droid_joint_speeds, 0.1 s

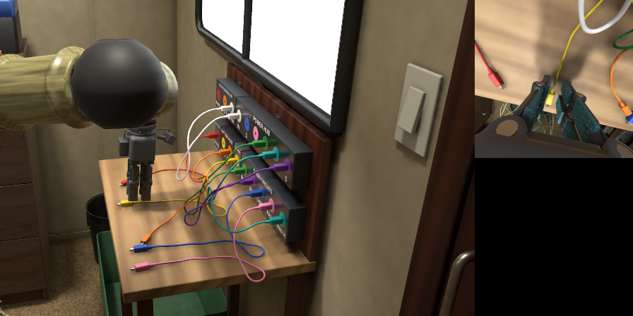R joints 126 66 43 133 -84 -72 -98, 512 -302 798, -7 3 -100, -39 -92 1, 21. Torso joints 522. Camera -18 -1250 1366, 60 69 -41, 76 -65 4

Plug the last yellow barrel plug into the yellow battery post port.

[-0.06, -0.03, -0.05, 0.00, -0.08, 0.08, 0.04, 0.81, -0.002]
